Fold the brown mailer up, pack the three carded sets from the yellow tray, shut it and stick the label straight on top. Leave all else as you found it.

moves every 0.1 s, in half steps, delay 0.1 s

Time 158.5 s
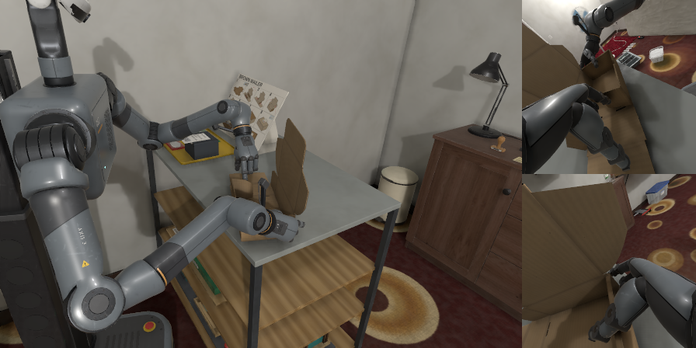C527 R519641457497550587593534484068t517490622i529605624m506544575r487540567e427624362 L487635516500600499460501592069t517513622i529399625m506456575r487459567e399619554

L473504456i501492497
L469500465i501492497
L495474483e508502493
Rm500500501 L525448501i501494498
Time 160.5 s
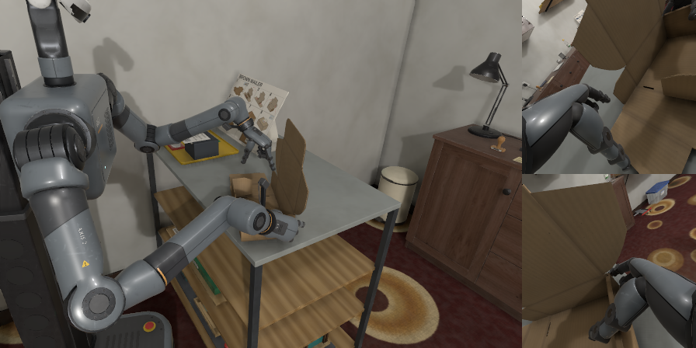C527 R519641457497550586593534484068t517490621i529605624m506544575r487540567e428624363 L503636539501600498404501528071t517513622i529395624m506456575r487459567e398621553

L526514474
L509506466502500499500
L496502464
L486500467500502500500
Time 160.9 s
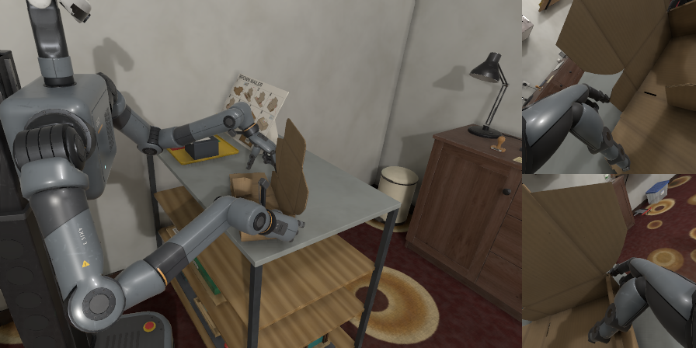C527 R518641457497550587593534484069t517489622i529605624m506544575r487540567e427624362 L506637532501600499404501527071t517513622i529395624m506456575r487459567e400622550

L474502474500506500500
L461502482500510500500
L461502482499516502500
L468500476499522502500e481506499
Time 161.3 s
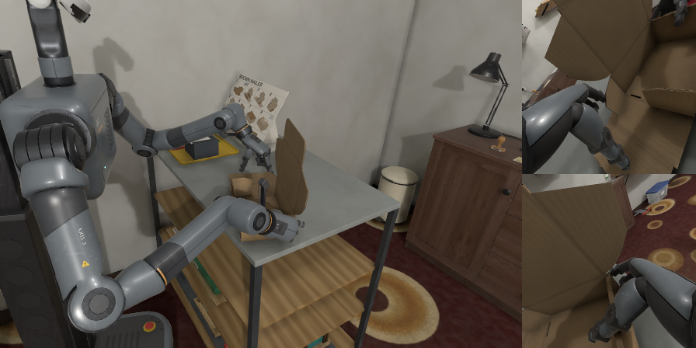C527 R518641457497550587593534484068t517489622i529605624m506544575r487540567e427624362 L498637527501600499406501534071t517513622i529394623m506456575r487459567e394624551

L480500468500524500500
L489502462500522500500i500501500
L502502456501518502500
L513502452501512502500
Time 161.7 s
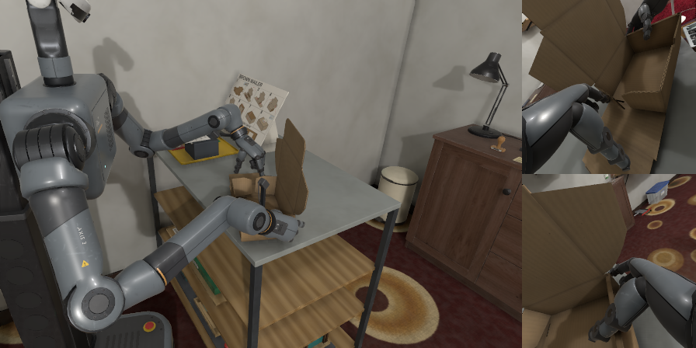C527 R518641457497550586593534484068t517490622i529605624m506544575r487540567e427624362 L495637520501600499413501549069t517513622i529398625m506456575r487459567e394624550

Rm500501500 L523502452
L531502456500498500500
L540502466500496500500i501493498
L542500473500496500500i501492497
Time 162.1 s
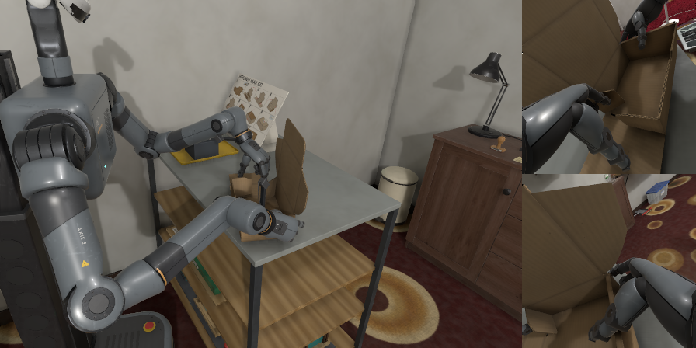C527 R518641457497550587593534484068t517490622i529605624m506544575r487540567e427624362 L500637510501600499413501549068t517513622i528400625m506456575r487459567e401624546

L520480484i501491497
Rm500499501 L493458492
L479444500i501494498
L476442505
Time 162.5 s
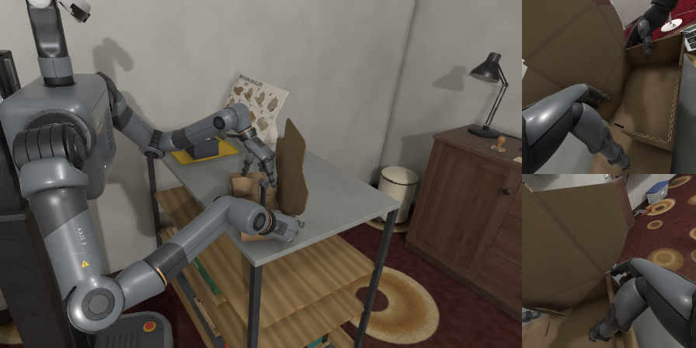C527 R518641456497550587593534484068t517490622i529605624m506544575r487540567e427624362 L500628508501600500412501548072t517513622i529392623m506456575r487459567e404623546

L487466504i500499500
L498490501i500502501
Li500503501
hold
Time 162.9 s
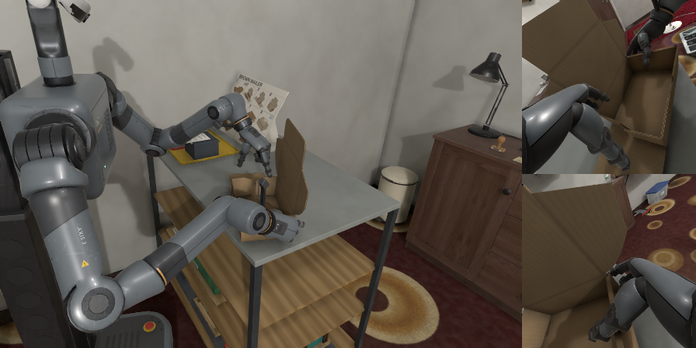C527 R518641457497550587593534484068t517490622i529605624m506544575r487540567e427624362 L498624509501600500412501548072t517513622i529393623m506456575r487459567e405622547

hold
Rm500500499
hold
hold
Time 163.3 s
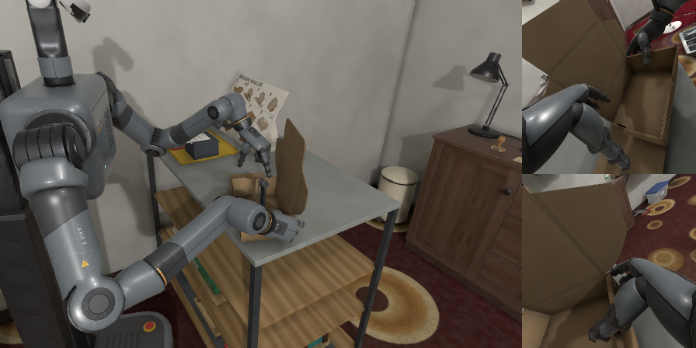C527 R518641457497550587593534484068t517490622i529605624m506544575r487540567e427624363 L498624509501600500413501548071t517513622i529394623m506456575r487459567e405622547

hold
Rm500499500
hold
Rm500500501
Rm500500501
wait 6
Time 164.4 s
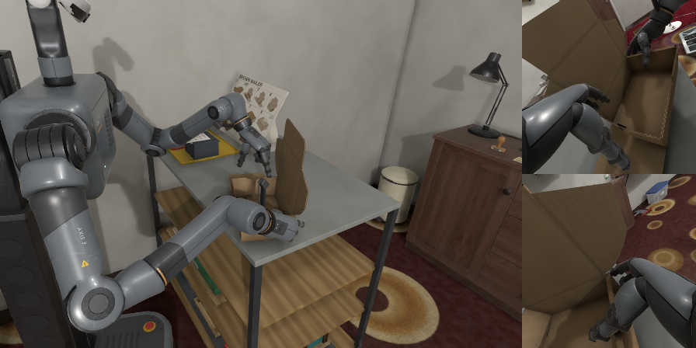C527 R518641457497550587593534484068t517490621i529605624m506544575r487540567e427624363 L498624509501600500413501548071t517513622i529394623m506456575r487459567e405622547

hold
hold
Rt490504499
hold
Rt490504500m500501501
hold
hold
Rm500500501
hold
hold
Rt490505500
hold
hold
hold
hold
Rm500499500
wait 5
Rm500499499
hold
hold
hold
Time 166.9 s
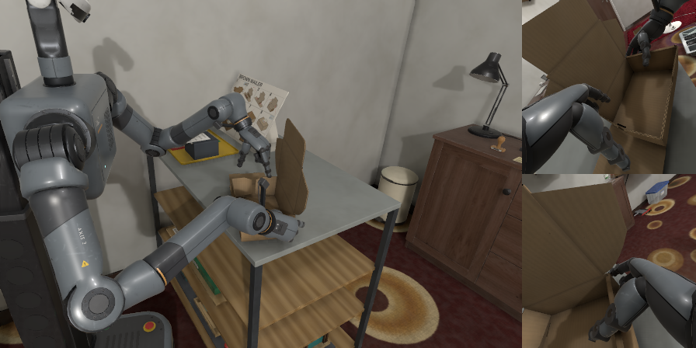C527 R518641457497550587593534484068t517490622i529605624m506543575r487540567e427624363 L498624509501600500413501548071t517513622i529394623m506456575r487459567e405622547

hold
hold
hold
Rm500501500
hold
hold
Rm500500501
hold
hold
Rm500500501
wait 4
Rm500500501
hold
Rm500500502
hold
L504502501
hold
hold
Rm500501501
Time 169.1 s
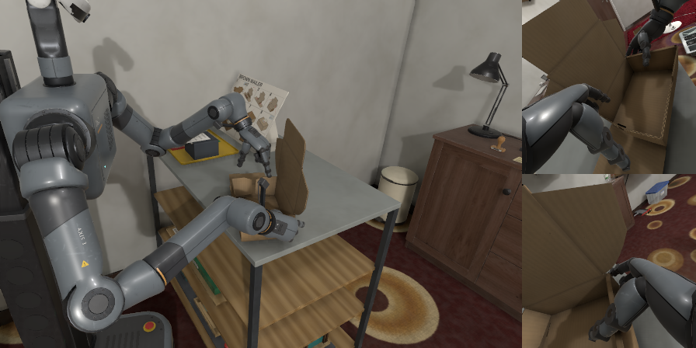C527 R518641457497550587593534484068t517490622i529605624m506544575r487540567e427624362 L498624509501600500413501548071t517513622i529394623m506456575r487459567e405622547

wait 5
L507496523490486503500
L510490549480474504500
L511490559478472502500
L509492560480472504500
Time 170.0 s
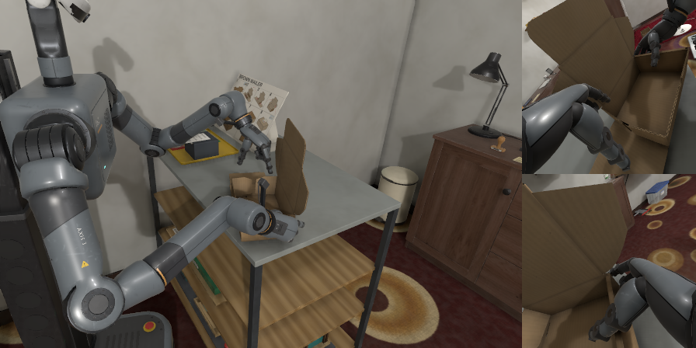C527 R518641457497550587593534484068t517490622i529605624m506544575r487540567e427624362 L499622515500599490407504537071t517513622i529394623m506456575r487459567e402623548

L509492560480470504500
L508492558478470504500
L508494558478472504500
Rm500499500 L507494558480472504500
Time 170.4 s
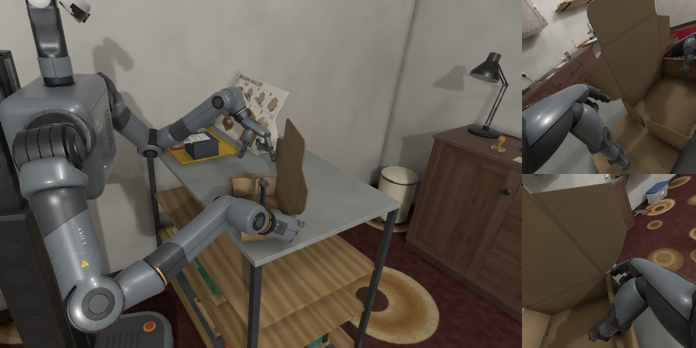C527 R518641457497550587593534484068t517490622i529605624m506544575r487540567e427624363 L500620528501596474401506515071t517513622i529394623m506456575r487459567e400624548

R502524493508500498500t491503499 L504496557480472504500
R504524491515500500500 L505500555480472504500
R503524489517498501500t490504500 L505506553480470504500
R503524489518498499500 L506514550480472504500
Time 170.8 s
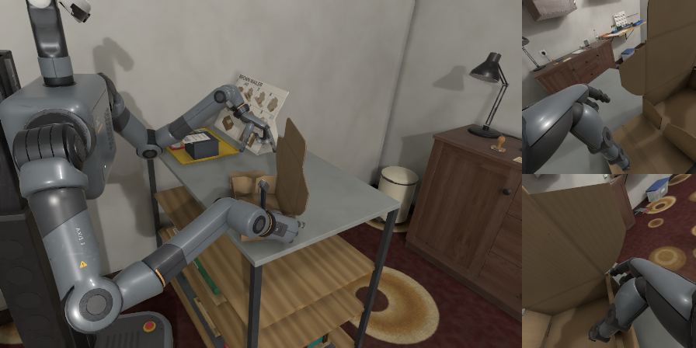C527 R519640456496544590592536486067t517490621i529606624m506543575r487540567e426624362 L500619540506591459400504492071t517513622i529394623m506456575r487459567e398625547

R503524489518500499500 L512538555477484500500
R501524489516500499500 L519562559474494497500
R502524491516500499500m500501500 L524580555474498495500e504506486
R502526493516500499500 L525588545476500497500e510506485
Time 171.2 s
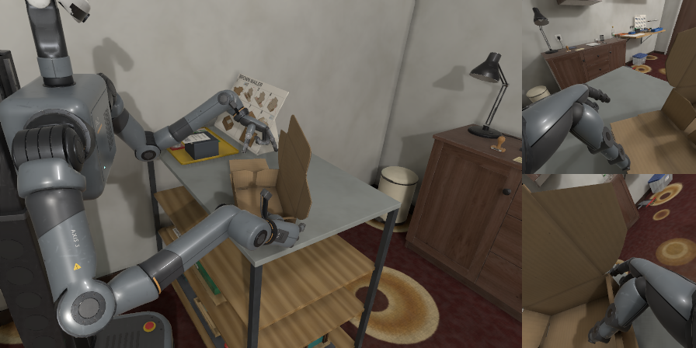C527 R519640454495533594591539491069t517489622i529606624m506543575r487540567e424623360 L503628552511582444402501482071t517513622i529394623m506456575r487459567e397626545

R502526493512500499500t491505500 L519580524483494499500
Rm500500501 L515566502490488501500
R500524500 L511544487494490502500
L510524476498494501500
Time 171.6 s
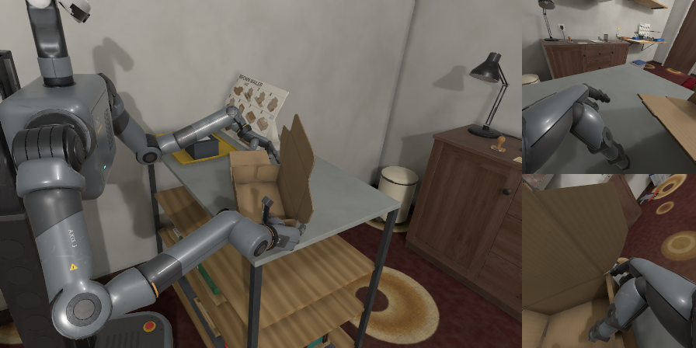C527 R519640453495527596591541493068t517490622i529606624m506544575r487540567e424623359 L507643555515574435403499477071t517513622i529394623m506456575r487459567e397629542

L512510461
L512506449
L510502464
hold
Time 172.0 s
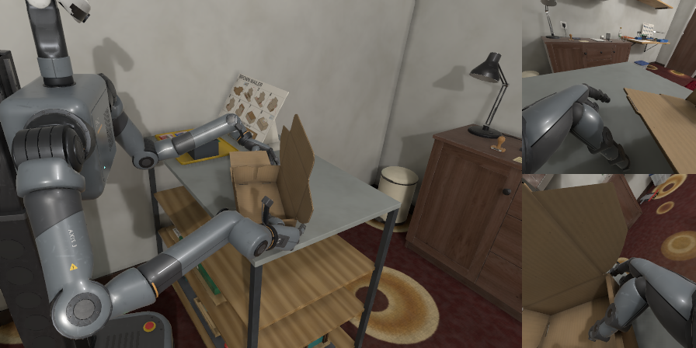C527 R519640453495527596591541493068t517490622i529606624m506544575r487540567e424623359 L508645546516574435403500475071t517513622i529394623m506456575r487459567e396631537

hold
hold
Rt490504500
Rm500500499
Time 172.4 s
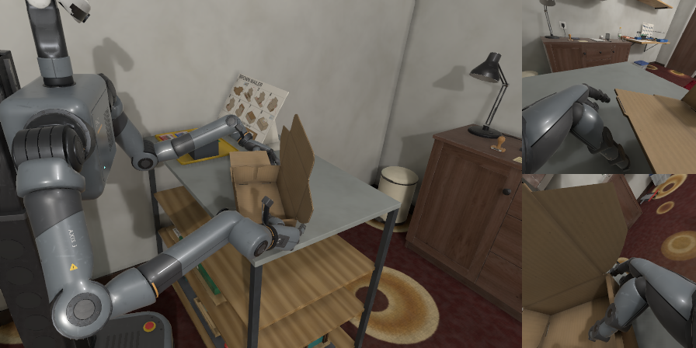C527 R519640453495527596591541493068t517490622i529606624m506544575r487540567e424623359 L508645545516574435403500475071t517513622i529394623m506456575r487459567e396631537

hold
hold
Rt490505500
Rm500500501
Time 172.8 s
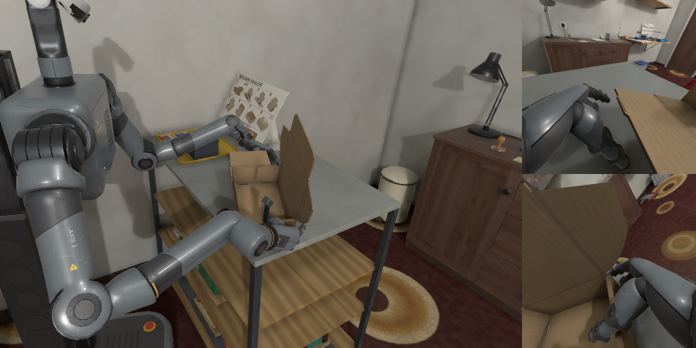C527 R519640453495527596591541493069t517489622i529606624m506544574r487540567e424623359 L508645545516574435403500475071t517513622i529394623m506456575r487459567e396631537

hold
hold
Rt490504499
hold
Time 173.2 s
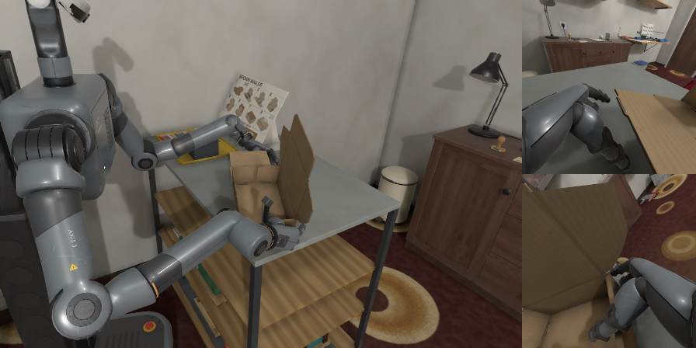C527 R519640453495527596591541493067t517491622i529606624m506544575r487540567e424623359 L508645545516574435403500475071t517513622i529394623m506456575r487459567e396631537

Rt490504500
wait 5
Rt490505500
Rm500499500
R501524502499500496500 L504500499497500503500
R499522504494500495500 L506486492487498512500
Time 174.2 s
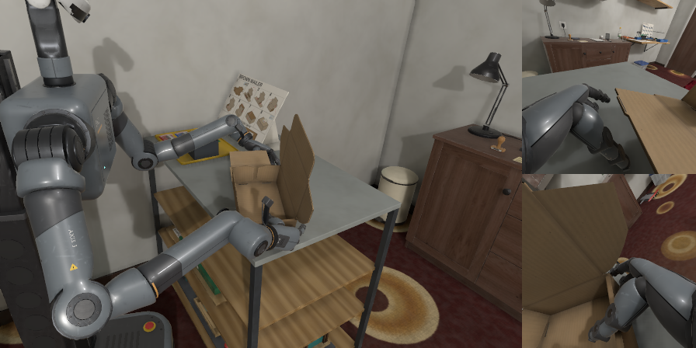C527 R519640453495528596591541493068t517490622i529606624m506544575r487540567e424623359 L508645545516574435403499475071t517513622i529394623m506456575r487459567e397631537

R498522509488500493500 L510476483479498521500
R499522511486500494500 L512478469476500524500
R500522508486500494500 L512482457475500522500
R500522508486500494500 L512490447477500521500
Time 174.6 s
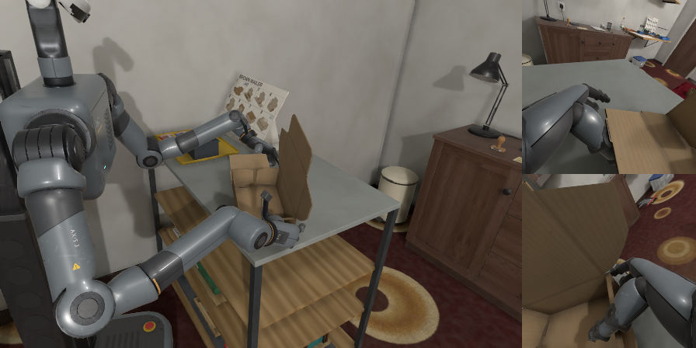C527 R519640454495537593592539490068t517490622i529606624m506543575r487540567e425623360 L509639540506564424405481476071t517513622i529394623m506456575r487459567e403628538

R498522509483500492500 L512496440480502518500
R499522511483500492500 L513500436479506514500
R499522511488500493500m500500501 L511502438480510510500
R498520509494500495500 L509504439479510508500
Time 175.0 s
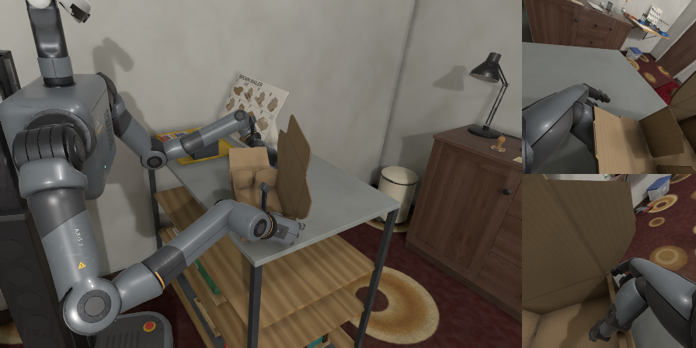C527 R519641455496549587593534485067t514491622i529606624m506544574r487540567e427624362 L511638526497551414407466484071t517513622i529394623m506456575r487459567e407628534

Rt496502499 L505504444479508508500
Rt498501500 L502502456480506510500
Rt499501500 L497496470480502510500e499500498
Rt500502501 L490492480475496514500e487504506
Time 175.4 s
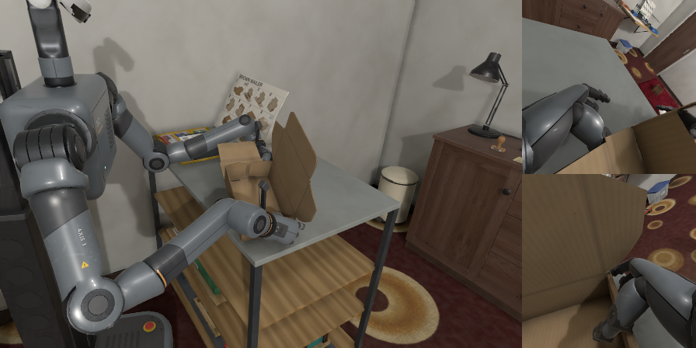C527 R519642456496550587593533485067t512491621i529606624m506543575r487540567e427624362 L511637515488537408409459495071t517513622i529394623m506456575r487459567e409628531

Rt501503501 L485490485471492517500e482508501
Rt502502501 L483486486470492517500e479510500
L483486486473492514500e476510503
Rt502501500m500500499 L489490491480492510500e482508501
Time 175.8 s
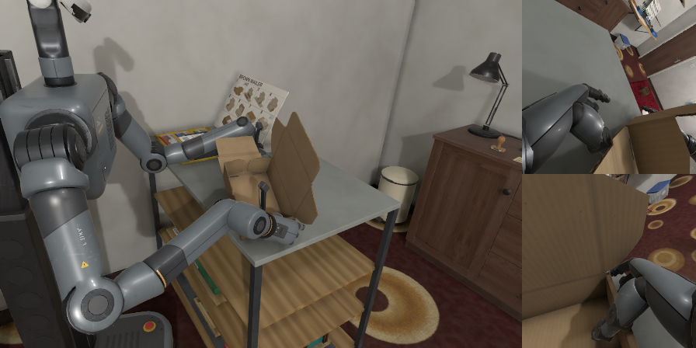C527 R519643456496550587593533485065t515492622i529606624m506543575r487540567e427624362 L508633511490515402415448501071t517513622i529394623m506456575r487459567e405630531

L494496493490490507500
Rt501500500 L497496490498482507500
Rt501500500 L497496488502476508500e462516492
L497496488502478506500t501500500e461512501
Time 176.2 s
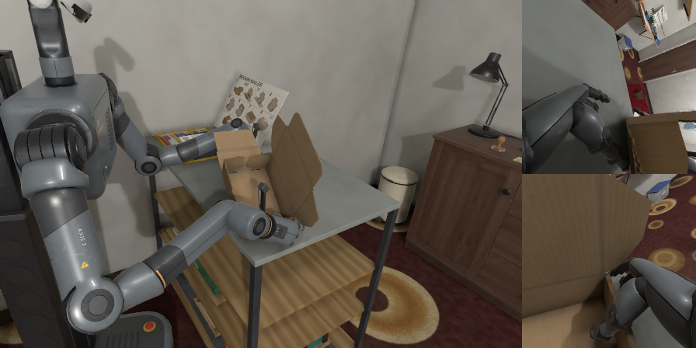C527 R519643456496550587593533485065t516492622i529606624m506543575r487540567e426624363 L507632509501508400418442495071t517513622i529394623m506456575r487459567e399633529

L497498490503480503500e465512500
Rt501500500 L496502487510478497500
Rt501497500 L496504485516478491500
Rt500495500m500500501 L498506486516482489500e461508495
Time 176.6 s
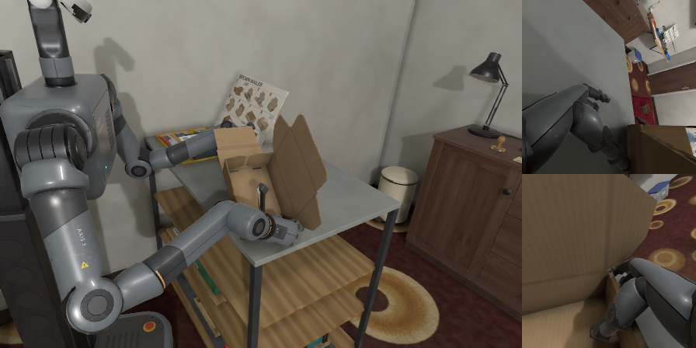C527 R519644456497550587593533485065t517493622i529606624m506544574r487540567e426625363 L507632507517513402421443478076t517518620i529394623m506456575r487459567e391636527

L500510485515486487500t500492503e465504508
Rt499497500 L501514487517488487500t500488505e470506498
L501518487519488486500t500483507
L501522487521490486500t500479508
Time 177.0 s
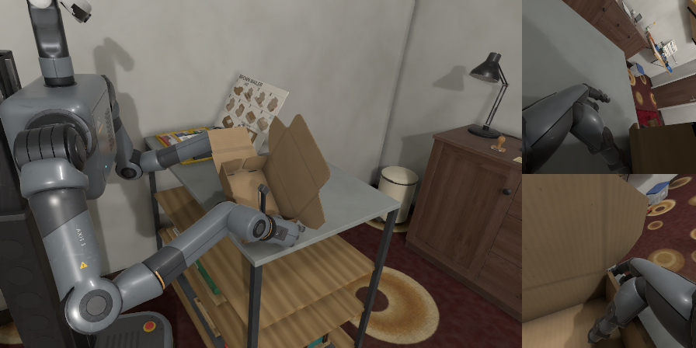C527 R519644455497550587593533484071t517487622i529606624m506545574r487540567e426624362 L506633506528521406418453466084t517526616i529394623m506456575r487459567e384637528

Rm500498501 L501524487521494488500t500475509
L501514496515496494500t500496501
Lt500506498
Lt500508498
